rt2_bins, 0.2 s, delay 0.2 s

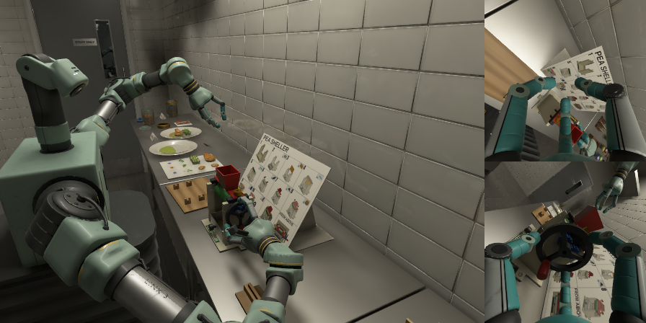R 452 -61 140, -3 100 0, 87 2 49, 84, tips 0 -51 147, 43 24 146, -43 25 146. L 527 332 328, 56 -11 -82, 83 -2 56, 36, tips 0 26 147, 22 -13 147, -22 -13 146. Base. Camera 151 -775 618, 37 85 -37, 92 -40 -2

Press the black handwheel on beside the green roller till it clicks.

0 128 132 128 128 128 128 131 128 133 125 122 125 123 133 125 124 128 128 128 128 128 128 191 128 128 128 128 128 128 128 128 128 128 128 128
